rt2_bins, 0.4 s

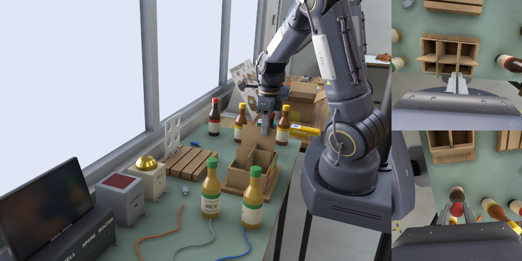R 329 -173 159, 0 0 -100, 100 -1 0, 30. L 311 32 174, 0 0 -100, 0 -100 0, 3. Base. Camera 134 1017 555, 37 -85 -37, -92 -40 2

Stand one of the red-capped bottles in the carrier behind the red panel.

0 128 128 128 128 128 128 255 128 128 93 128 128 128 255 128 128 128
